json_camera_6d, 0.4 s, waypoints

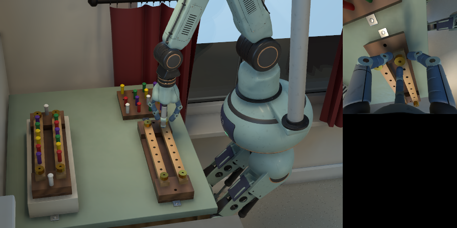R -24 19 1815, -6 81 59, 83 37 -43, 38, tips 0 -27 147, 23 13 147, -23 13 147. Base. Camera 1155, 5 -81 -59
{"arm": {"position": [-0.024, 0.019, 1.815], "rotation": [0.559, -0.462, 0.688, 0.827, 0.366, -0.426], "gripper": 0.038, "thumb": [0.000, -0.027, 0.147], "index": [0.023, 0.013, 0.147], "middle": [-0.023, 0.013, 0.147]}, "base": [0.000, 0.000, 0.000]}

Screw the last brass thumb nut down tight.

{"arm": {"position": [-0.024, 0.020, 1.816], "rotation": [-0.164, -0.587, 0.793, 0.985, -0.052, 0.165], "gripper": 0.019, "thumb": [0.000, -0.018, 0.146], "index": [0.017, 0.010, 0.147], "middle": [-0.017, 0.010, 0.146]}, "base": [0.000, 0.000, 0.000]}
